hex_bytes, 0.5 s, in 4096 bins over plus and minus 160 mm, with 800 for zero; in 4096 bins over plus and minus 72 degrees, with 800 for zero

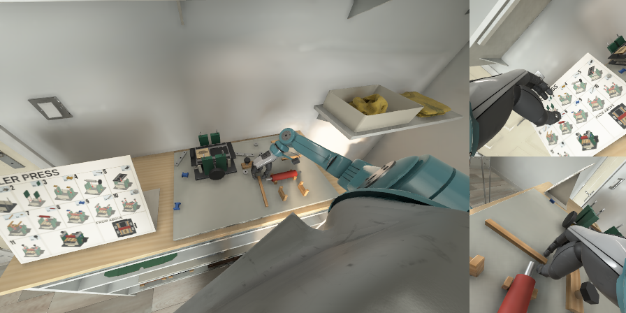R 114 595 427, -3 99 -14, -99 -5 -14, 12, tips 15 27 124, 15 66 126, 6 43 74. L -484 318 87, -9 88 47, 17 47 -86, 40, tips 15 -19 124, 24 -75 125, 6 -74 125. Base. Head -36 47. Camera 1503, 0 73 68, 100 0 0

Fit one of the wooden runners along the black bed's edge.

800800800800800800FFF80986E80781176E808800800800800800800800800800955800800800800800800800800800800800800800800
